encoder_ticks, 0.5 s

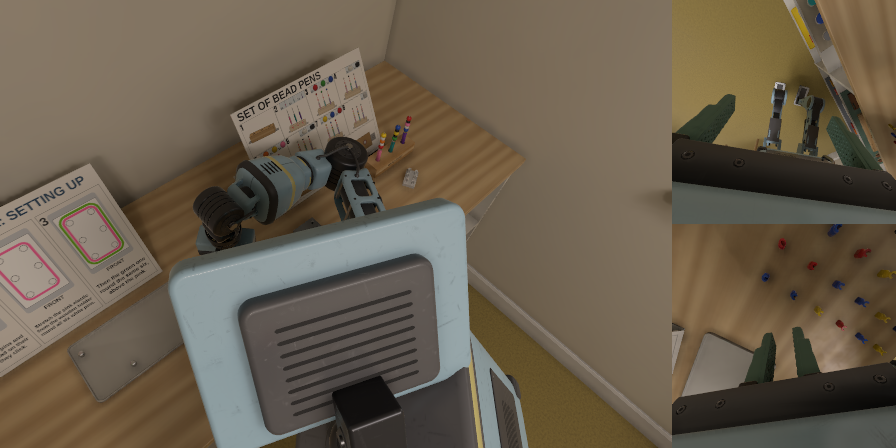R joints 98 77 -54 126 -88 102 -44, 402 -374 876, 0 0 -100, -100 -1 0, 22. L joints 152 38 -78 124 126 -100 92, 340 135 1044, 0 0 -100, 0 -100 0, 110. Torso joints 308. Base. Camera 216 66 1741, -4 -55 -83, -100 -5 8
3167,2929,1433,3480,1049,3213,1551,22,3773,2483,1162,3459,3476,905,3091,110,308,0,0,2048

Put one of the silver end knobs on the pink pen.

3268,2666,1307,3330,973,3234,1621,22,3772,2484,1162,3460,3476,905,3091,110,308,0,0,2048
